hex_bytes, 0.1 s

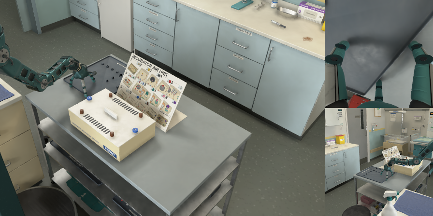R -441 1289 1707, 5 100 5, -65 7 -76, 148, tips 0 -84 153, 72 42 153, -72 41 153. Base. Camera 1308, 3 65 76, 100 -4 0

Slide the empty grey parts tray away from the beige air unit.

80381A7EB8008008000008008008008008008007ED7FC7FF800800800
